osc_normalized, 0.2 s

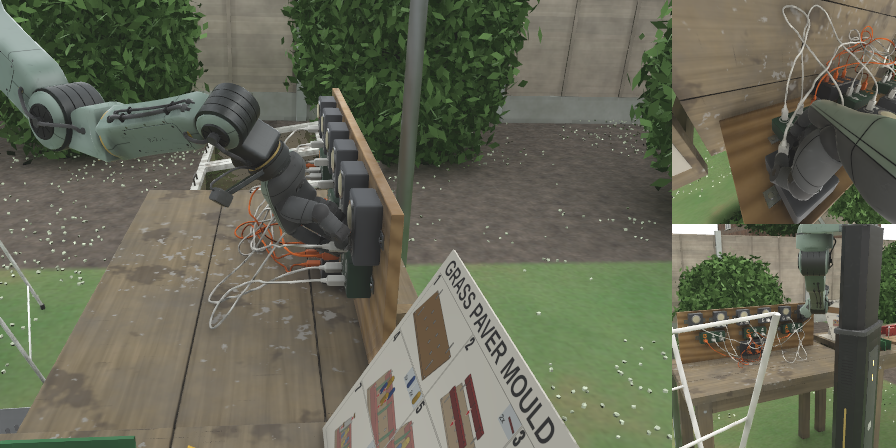R 464 -725 224, 51 -73 -46, 36 66 -65, 2, tips 26 41 129, 24 69 131, 8 54 76, -14 52 68. Base. Camera -84 -1376 613, 58 72 -38, 79 -62 3

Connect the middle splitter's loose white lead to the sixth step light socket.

[-0.017, 0.003, 0.000, 0.000, 0.000, 0.000, 0.99, -0.006, -0.119, 0.080, -0.028, 0.109, 0.081, 0.000, 0.000, 0.000, 0.000, 0.000, 0.000, 0.000, 0.000, 0.000]
